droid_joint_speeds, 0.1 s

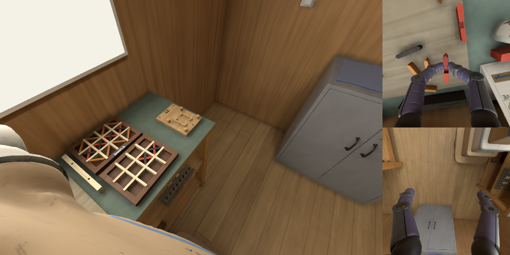R joints -15 133 18 136 -56 26 67, 262 -374 344, 0 0 -100, 0 100 0, 126, tips 0 -74 146, 0 74 147. L joints -44 67 -115 70 68 -10 77, -266 553 63, 0 1 -100, -96 26 0, 3, tips 0 9 145, 0 -10 146. Torso joints 625. Base. Head 31 49. Camera 77 42 692, 56 34 -75, 52 -85 0

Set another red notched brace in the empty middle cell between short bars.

[0.00, 0.00, 0.00, 0.00, 0.00, 0.00, 0.00, 0.00, 0.000, 0.000, 0.000, 0.000, 0.000, 0.000, 0.52, 0.48, -0.05, 0.96, -0.31, -0.08, -1.13, 1.00, 0.000, 0.000, 0.000, 0.000, 0.000, 0.000, 0.000, 0.000, 0.000, 0.00, 0.00, 0.00]
